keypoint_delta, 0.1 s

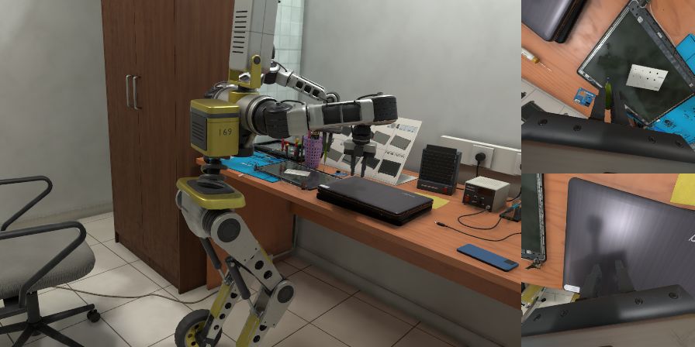R 384 463 1588, 2 100 5, 93 0 -37, 26. L 299 431 1836, -2 100 2, -94 -3 33, 10. Base. Camera 1320, 1 29 96, 100 -4 0

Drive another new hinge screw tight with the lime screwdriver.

R500500500 L525502496510500486492499512 B500500500
